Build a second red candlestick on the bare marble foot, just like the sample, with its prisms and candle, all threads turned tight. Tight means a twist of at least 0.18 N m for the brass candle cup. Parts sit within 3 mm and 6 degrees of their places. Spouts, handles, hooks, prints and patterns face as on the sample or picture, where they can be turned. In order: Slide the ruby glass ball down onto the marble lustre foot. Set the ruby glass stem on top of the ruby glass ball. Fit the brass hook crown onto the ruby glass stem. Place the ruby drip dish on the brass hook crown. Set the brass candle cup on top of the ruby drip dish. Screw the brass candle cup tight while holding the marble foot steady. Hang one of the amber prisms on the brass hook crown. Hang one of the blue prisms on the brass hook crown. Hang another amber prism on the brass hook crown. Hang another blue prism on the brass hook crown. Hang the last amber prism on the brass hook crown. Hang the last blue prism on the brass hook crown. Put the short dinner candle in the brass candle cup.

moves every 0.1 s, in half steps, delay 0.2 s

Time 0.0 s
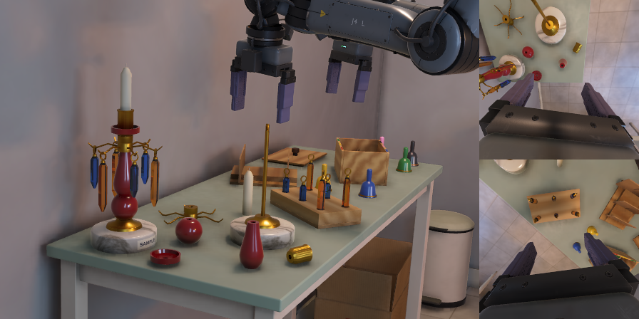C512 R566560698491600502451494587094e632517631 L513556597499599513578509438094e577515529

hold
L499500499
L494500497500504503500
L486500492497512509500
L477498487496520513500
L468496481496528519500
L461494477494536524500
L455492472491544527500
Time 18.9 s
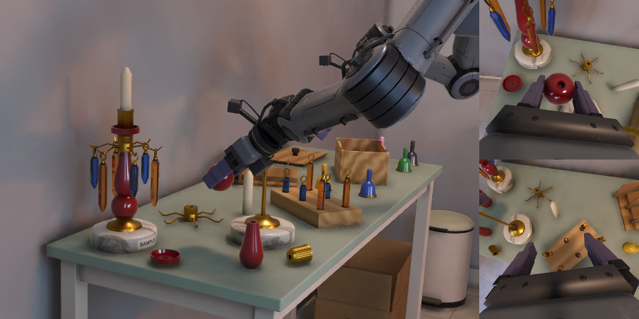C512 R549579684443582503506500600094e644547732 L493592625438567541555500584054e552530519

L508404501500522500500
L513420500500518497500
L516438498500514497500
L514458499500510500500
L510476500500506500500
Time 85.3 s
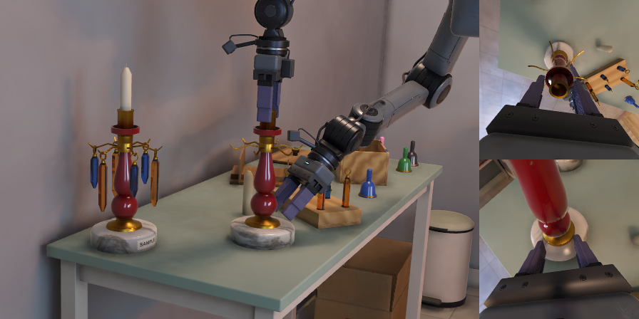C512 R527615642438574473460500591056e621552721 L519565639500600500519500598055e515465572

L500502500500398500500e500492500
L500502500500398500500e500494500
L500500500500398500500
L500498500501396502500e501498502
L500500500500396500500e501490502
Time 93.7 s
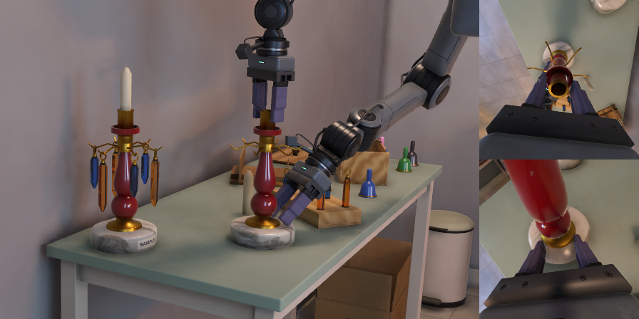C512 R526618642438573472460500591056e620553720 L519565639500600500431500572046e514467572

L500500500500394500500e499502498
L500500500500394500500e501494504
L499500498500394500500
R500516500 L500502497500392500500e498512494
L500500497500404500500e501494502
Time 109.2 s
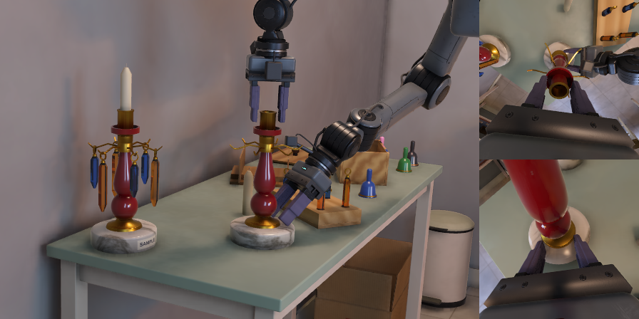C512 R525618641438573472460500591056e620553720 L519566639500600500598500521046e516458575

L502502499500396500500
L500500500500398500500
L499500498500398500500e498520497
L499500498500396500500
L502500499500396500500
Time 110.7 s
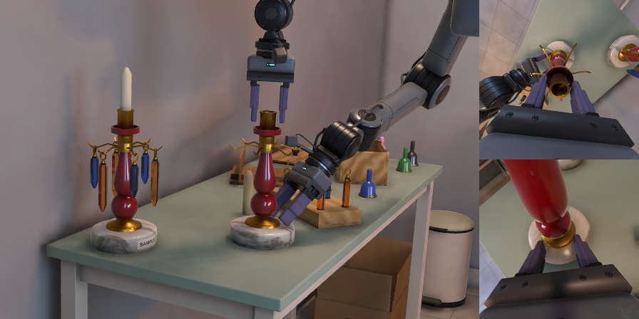C512 R525618641438573472460500591056e620553720 L519566639499600500400499496046e514468571

L500500497500400500500
L500500497500418500500e498512494
L500500500500442500500
L500500500500470500500
L500502497500490500500
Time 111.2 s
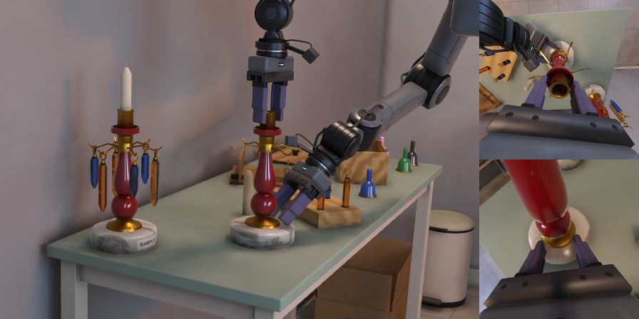C512 R525618641438573472460500591056e620552720 L519566639499600500438500421046e514469571

hold
L500500500
L500500500500500500483
hold
hold
hold
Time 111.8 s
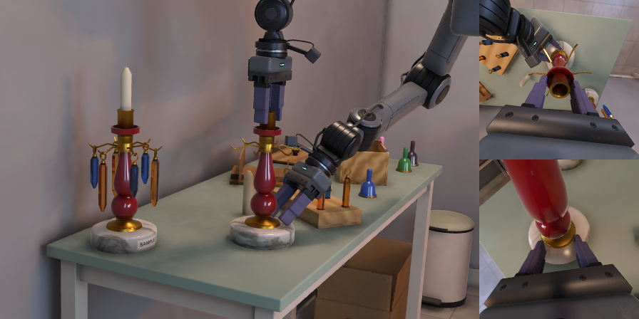C512 R525618641438573472460500591056e620552720 L519566639499600500446500416046e514470571

hold
hold
L501500502500506500500
L501500502500524500495
L501500502500544500500
L503500500500562500500e503480508
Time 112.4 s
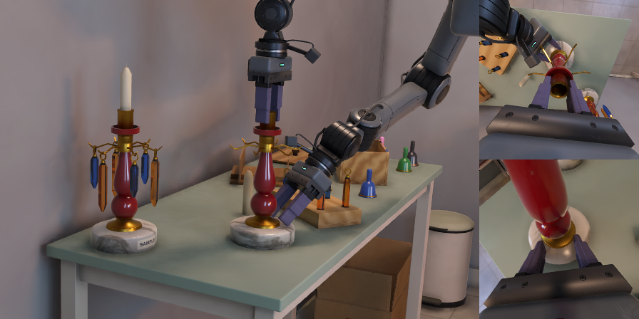C512 R525618641438573472460500591056e620552720 L518566638499600500445499417033e514470571

L503500500500572500500
L500500500499574498500
L501500502499574498500
L500500500500574500500
L502500499500572500500e502480503
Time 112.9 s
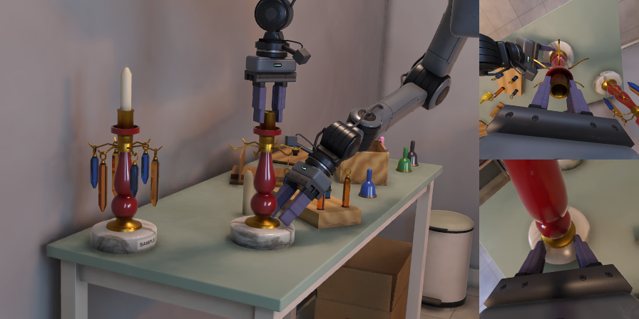C512 R525618641438573472460500591056e620553720 L518566639500600500409499458033e514466572

L502500499500572500500
L500500500500572500500
L500500497500574500500e505478506
L500500497500572500500
L499500498500562500500
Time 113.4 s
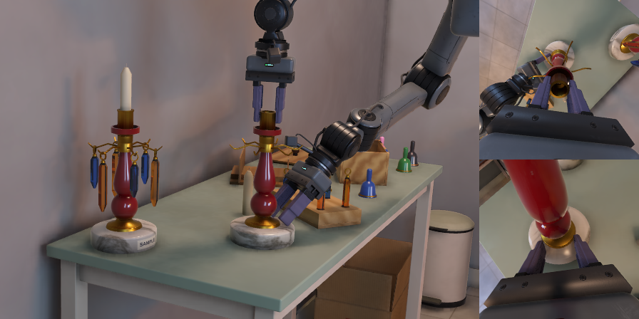C512 R525618641438573472460500591056e620553720 L519566639500600500403500525033e515462574

L500498500500552500500
L500498500500540500500
L499500498500526500500
L499500498
hold
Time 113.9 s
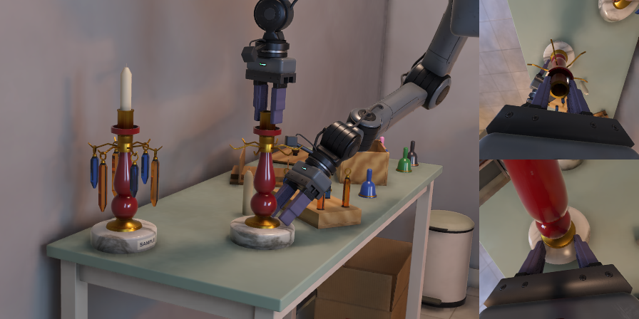C512 R525618641438573472460500591056e620553720 L519566639500600500429500571033e516458575

hold
L500500500498524501500
L500500500498548501500
L499500498500562500500e506478508
L497500500500568500500
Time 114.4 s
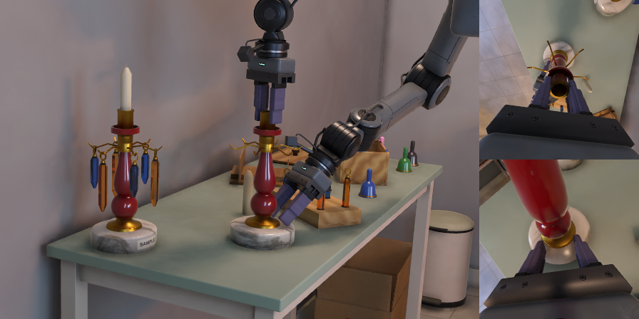C512 R525618641438573472460500591056e620553720 L519566639500600500438500579032e516458576

L498498501500572500500
L500498500500574500500
L500500500500574500500
L500500500500572500500e507480509
L501500502500574500500
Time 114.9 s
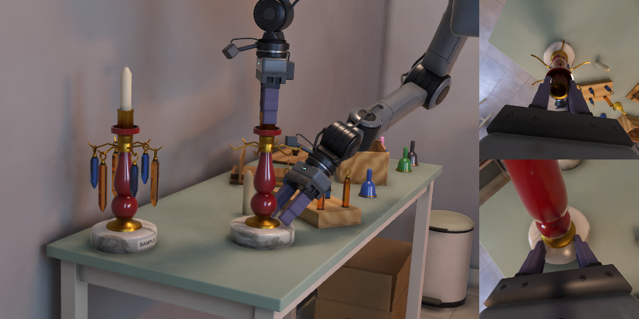C512 R525618641438573472460500591056e620553720 L519566638500600500497500600033e518453578

L501500502500574500500e501498502
L501500502500572500500
L501500502500570500500
L503500500499564498500e498504497
L503500500499554498500
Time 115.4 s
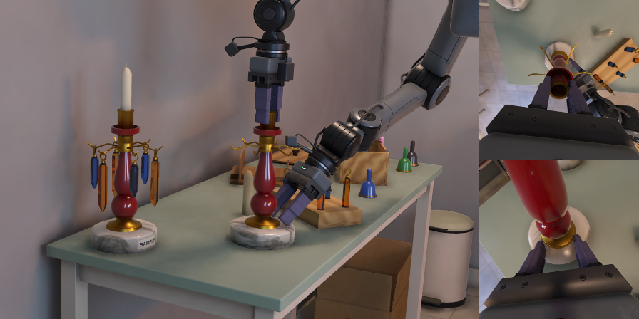C512 R525618641438573472460500591056e620553720 L518566638499600500555501583033e519450580

L501500502502538499500
L501500502502524499500
L502500499
hold
hold
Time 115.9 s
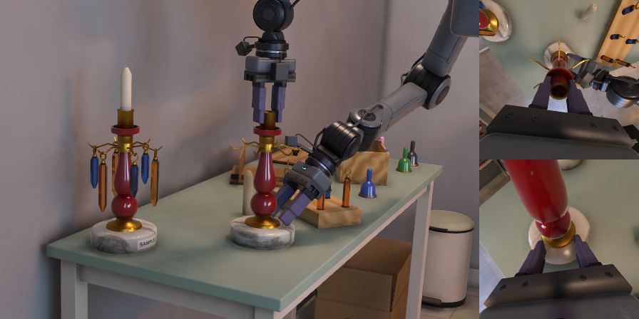C512 R525618641438573472460500591056e620553720 L518566639500600500588500547033e519450580

L502500499500502500490
hold
hold
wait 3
L502500499500506500500
L502500499500514500500
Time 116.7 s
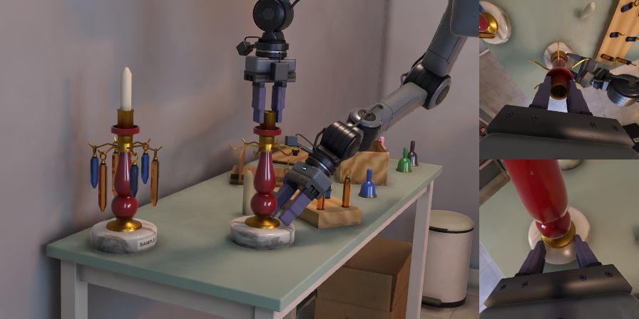C512 R525618641438573472460500592056e620553720 L518566639500600500589500546032e519450580

L502500499500518500500
L502500499500516500500
hold
L502500499500506500500
hold
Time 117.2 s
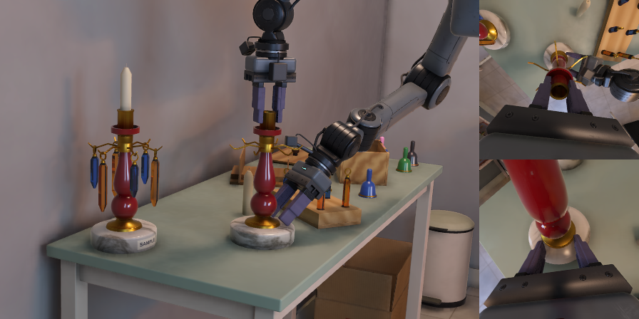C512 R525618641438573472460500592056e620553720 L518566639500600500592500538032e519449580

hold
L502500499498504501514
hold
L502500499500504500500
hold
hold
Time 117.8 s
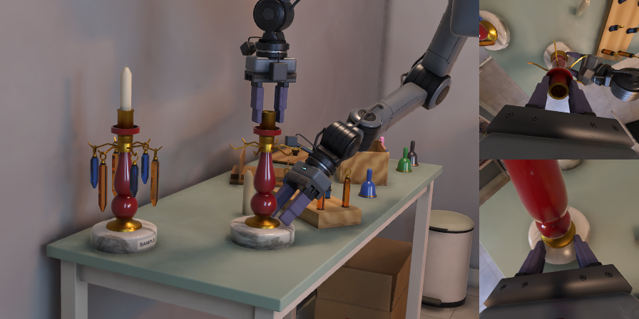C512 R525618641438573472460500592056e620553720 L519566639500600500593500537045e519449581

hold
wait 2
R500502500 L499488498500518500500e499498493
R503490500500500500500 L499478498500540500500e498500484
R520484502 L502474499500562500500e503488490
R539482505 L500476500499578498500
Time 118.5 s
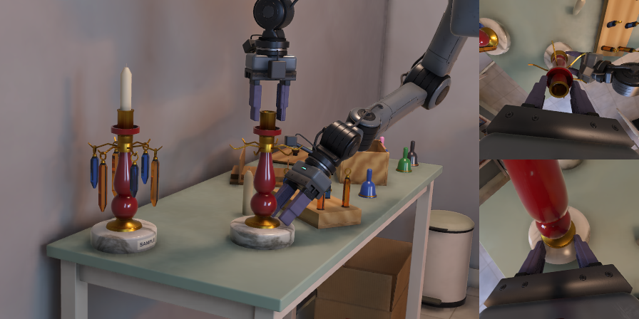C512 R526618641438574473460500591056e620553720 L518564639499600500596501526046e519449580

R559480507500498500500 L500476500497584500500e506482498
R570472511502494499500 L500476500500586500500e505486493
R570452518502486499500 L500476500500588500500
R559432527503478498500 L497478500500584500500
R543422545503474498500 L498486501500568500500e503494495
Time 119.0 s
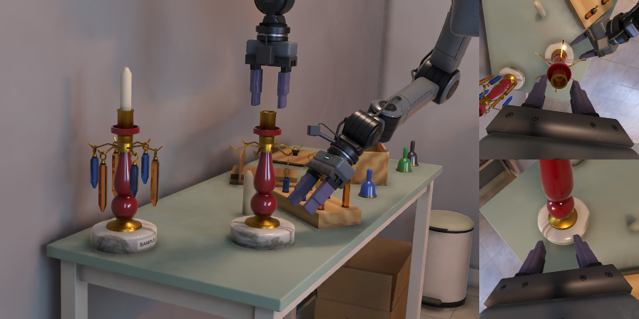C512 R540611643439574471456500590056e627550727 L519557638500600500588500453046e521445578

R532422556503472498500 L499494498500548500500e495508491
R523434571505470496500 L497500492503520498500
R513446581505470496500 L489496486506496495500
R506460592503470495500 L481492476511480494500
R501474598503470495500 L476490470515474493500
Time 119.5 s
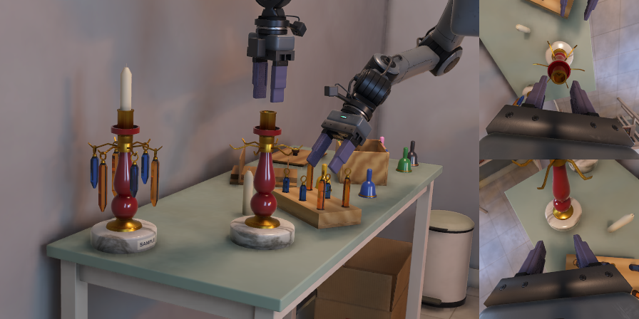C512 R550591658450576459435498576056e632535747 L518555637501600502559501420046e521442575

R497488602505470496500 L470488468518472491500e495526413
R495498603503468498500 L464488467517472489500e495538407
R495504603502468496500 L463492463517472489500
R495510603505470496500 L466498460517472489500
R497514602505468496500 L473508453515470490500
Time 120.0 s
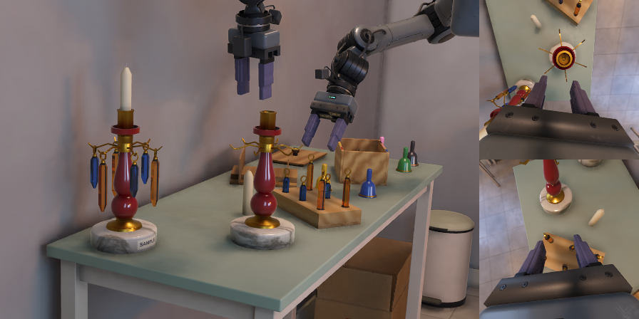C512 R550586686465579450416498554056e635515760 L510551629507598517578506437046e520448554

R500518600505468496500 L479516448517470492500e518556407
R503520594505470496500 L488520443518472491500
R506522585505472496500 L496524437518472491500
R507526563503476498500 L504524433518472491500
R505528542503480498500 L511524430517472489500e560556405
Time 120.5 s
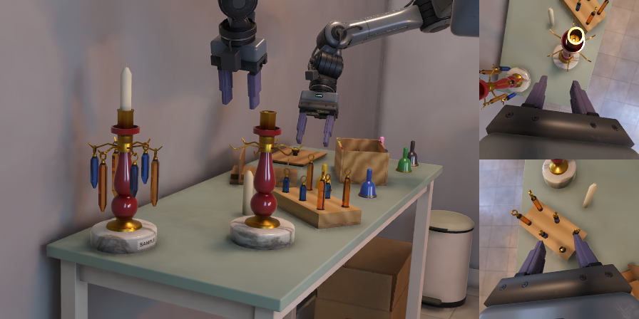C512 R550591713484582445404499527056e631509763 L504555615508593536592506462046e525459529

R505526522503486498500 L515516425515474490500
R504518512502492499500 L513508426514476492500
R504510505 L508502435511480494500
L502500448509486495500
L497498464506490498500
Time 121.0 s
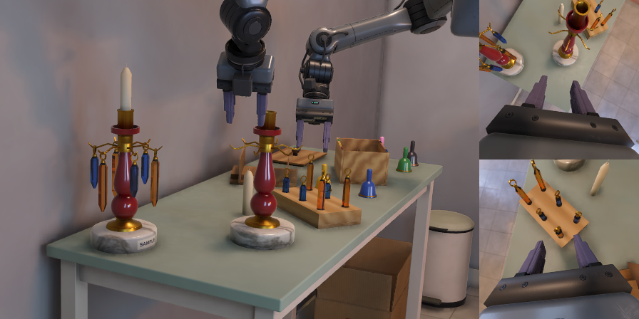C512 R552597722493583445401500513056e625510762 L507559595505586551599502487046e542472504

L498498478503494498500
L500498490
hold
hold
hold
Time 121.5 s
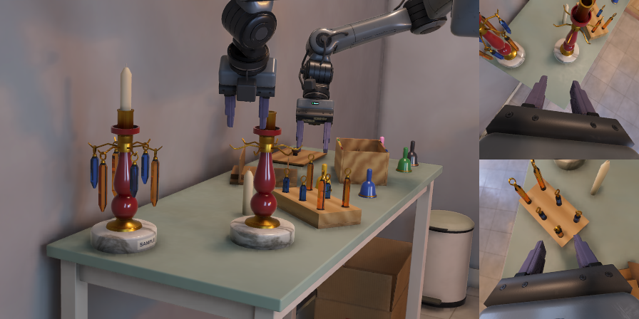C512 R552597722493583445401500513056e625510762 L506558588503584554600500494046e551475497

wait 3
R497516490500500500480
R497530480
R497536474500502500500
R498536478
R498532478
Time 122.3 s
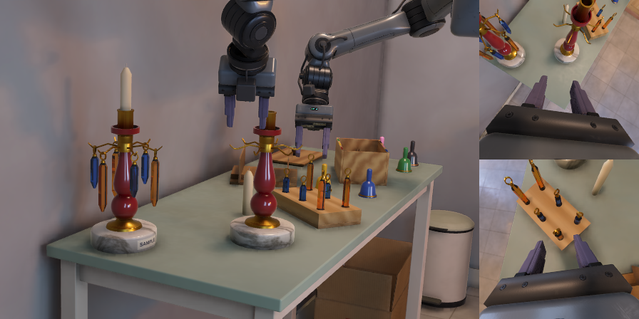C512 R551601719493583445401500514056e624512761 L506558588503584554600500494046e551475497

R497528480
R497522487
R500516490
hold
hold
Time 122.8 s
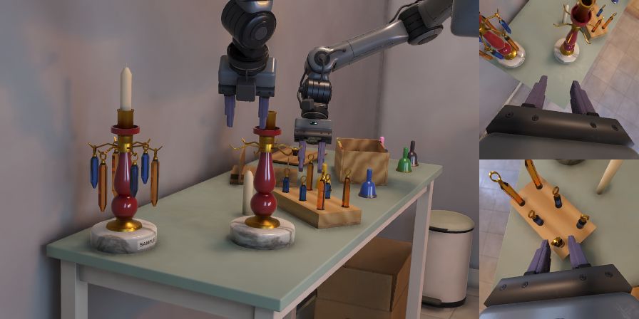C512 R550609714492583445401500514036e621517758 L506558588503584554600500493046e551475497

R498500501
hold
R500500500501500502477
hold
hold
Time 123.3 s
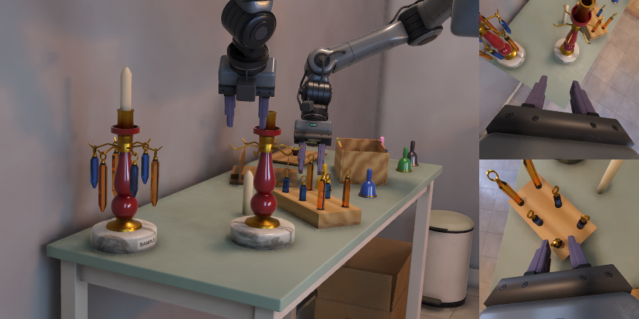C512 R550610713492583445401500514036e621517758 L506558588503584554600500493046e551475497

hold
hold
hold
R500500500500500500496
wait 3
R500480500
R500458500
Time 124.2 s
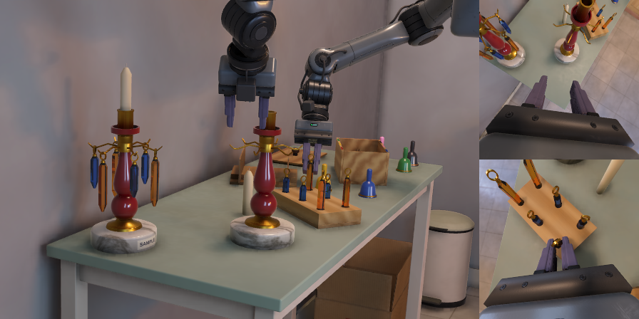C512 R550609713492584446401499515015e622517758 L506558588503584554600500493046e551475497

R497446500500502500500
R497444492499506498500
R490436477499516498500
R479430461500526500500
R471432441500530500500
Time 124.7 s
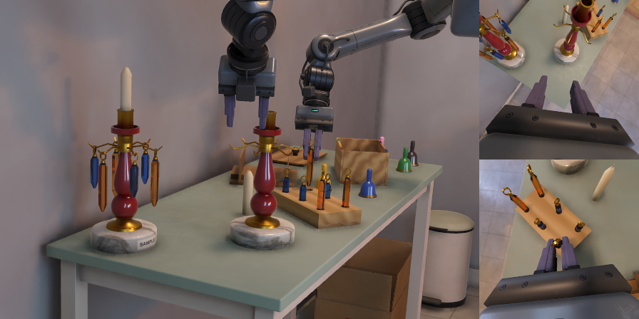C512 R550599713491584446401500517015e624513761 L506558588503584554600500493046e551475497

R465442426500534500500
R457458417498536501500
R456476412497536500500
R458496408499534498500
R460510407500534500500
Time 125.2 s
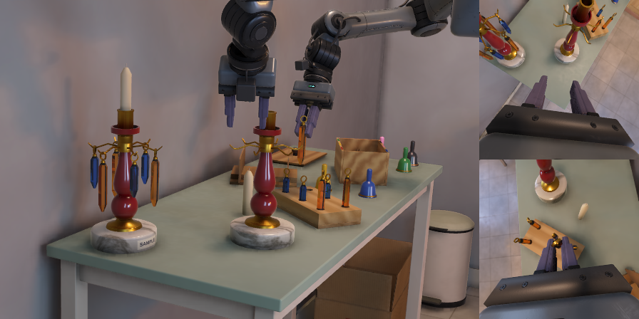C512 R542583696475584451411500545015e625512761 L506558588503584554600500493046e551475497

R463518412500532500500
R468518421500528500500
R474516434500524500500
R480512449500518500500
R488508466500512500500
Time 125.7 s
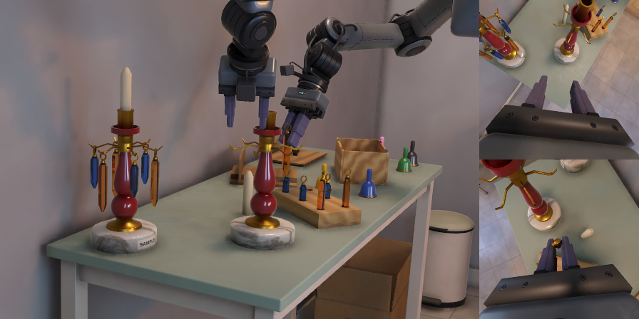C512 R531585672462584461428501570015e612525750 L506558588503584554600500493046e551475497

R492506481500508500500
R495502491
hold
hold
hold
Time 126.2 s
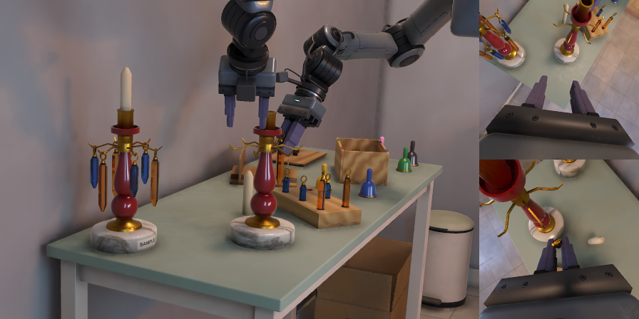C512 R528587663458584465437501577015e607530744 L506558588503584554600500493046e551475497

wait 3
R495502484500500503500
R490506467
R489508463501500502500
R489508470
R493510478
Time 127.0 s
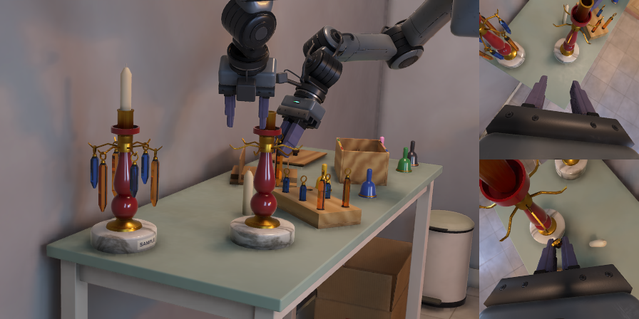C512 R527587661458583465436500577015e605532742 L506558588503584554600500493046e551475497

R495512484
R496512488
R495508491
hold
hold
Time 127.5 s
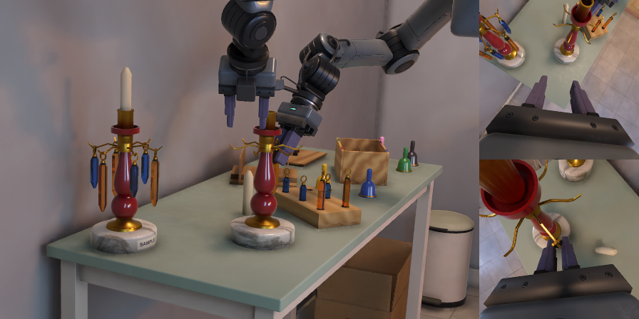C512 R524591654457584465436499577015e602534737 L506558588503584554600500493046e551475497

hold
R500500500500500500521
hold
hold
hold
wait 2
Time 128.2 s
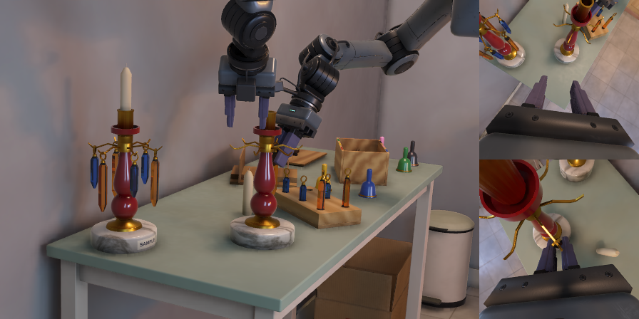C512 R524591653457584465436499577015e602535736 L506558588503584554600500493046e551475497

hold
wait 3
R509484508
R521464517
R530448532500504500500
R538446544500506500500
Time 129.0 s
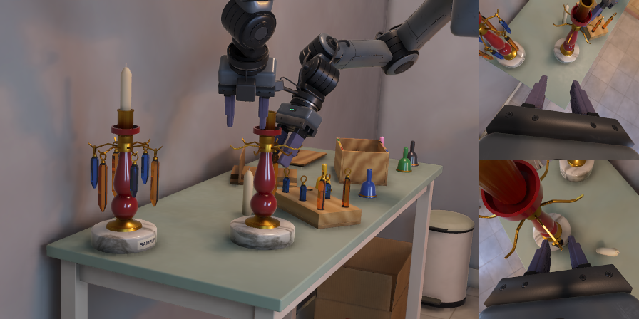C512 R524591653457584465436500577036e602534737 L506558588503584554600500493046e551475497

R541464565500508500500
R542486582498510501500
R541508590498512501500
R535522592500512500500
R529532592500512500500
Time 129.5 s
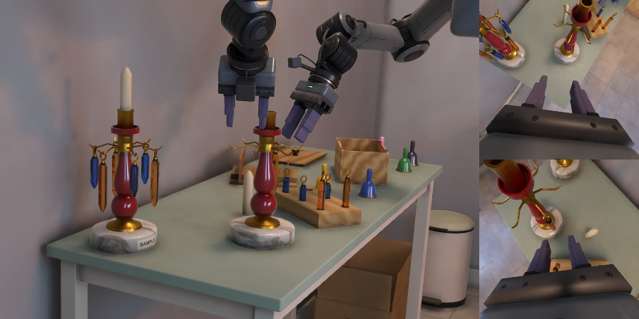C512 R535579669454583468442499581036e614526750 L506558588503584554600500493046e551475497

R526538591498512501500
R527544589498512501500
R523548587500512500500
R514552576500512500500
R505556565500510500500
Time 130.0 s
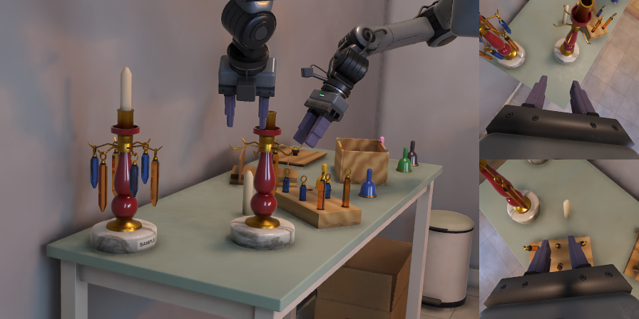C512 R543588694451583473451500587036e636516760 L507558588503584554600500493046e551475497

R498554542500508500500
R491546525501508502500
R490534510
R491520505500502500500
R494508502
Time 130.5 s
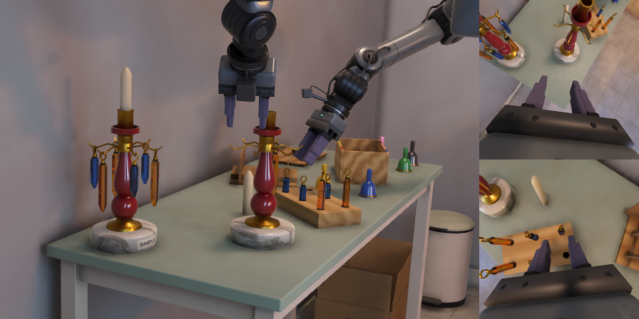C512 R544602709448582477460500591036e642516760 L506558588503584554600500494046e551475497

hold
hold
hold
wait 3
R491516495
R480532490500498500500
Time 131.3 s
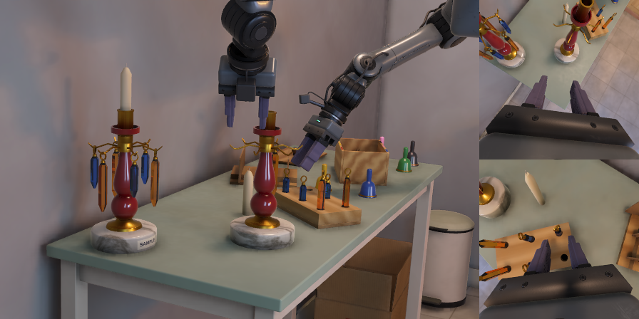C512 R543605710448582478460500592036e641518759 L506558588503584554600500493046e551475497

R477536487
R479532489500498500500
R480530490500498500500
R481528492
R485522494
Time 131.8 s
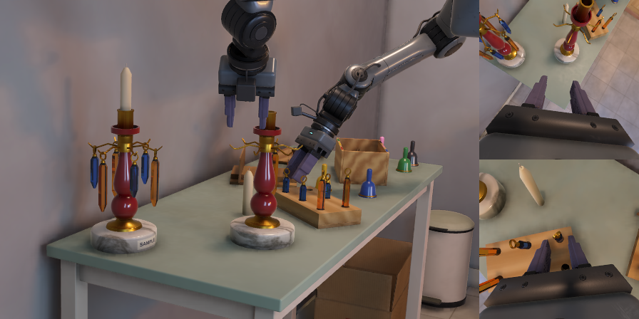C512 R538613707448582477459500591036e636524756 L506558588503584554600500494046e551475497

R492514496
R496508498
hold
hold
hold
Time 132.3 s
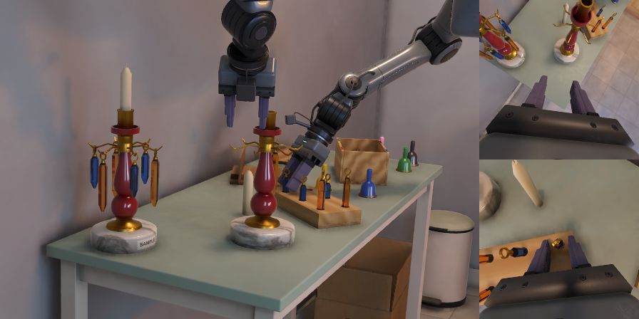C512 R535618706448582477459500591036e633528753 L506558588503584554600500493046e551475497

R501500502500500500476
hold
hold
hold
hold
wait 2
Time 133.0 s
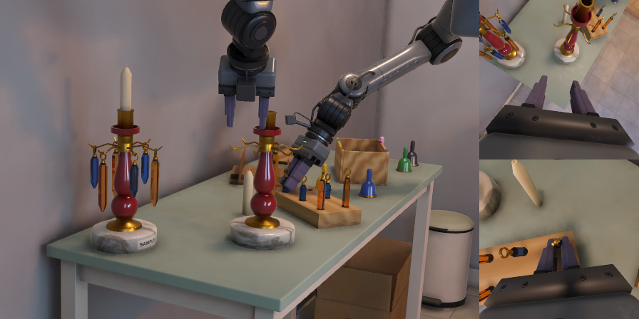C512 R535618706448582477459500591015e633528753 L506558588503584554600500493046e551475497

R500500500500500500496
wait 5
R500480500
R500460500500498500500
R496448501500496500500
R492446499500492500500
R481446492499484498500
R472452487499474498500
